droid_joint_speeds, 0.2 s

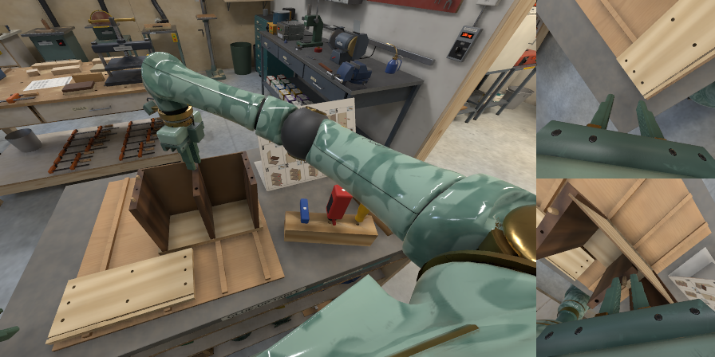R joints 82 8 -64 60 117 -133 49, 563 -77 1127, -1 0 -100, 72 -69 0, 18. L joints 27 70 -38 121 77 -86 3, 428 359 1011, 40 0 -92, -84 -41 -36, 40. Torso joints 439. Base. Head -30 45. Camera 106 -41 1479, 61 -35 -71, -50 -87 0

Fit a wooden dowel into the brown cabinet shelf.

[0.15, 0.00, -0.03, -0.02, 0.20, -0.12, 0.10, 0.84, 0.00, 0.00, 0.00, 0.00, 0.00, 0.00, 0.00, 0.64, 0.000, 0.000, 0.000, 0.00, 0.00, 0.00]
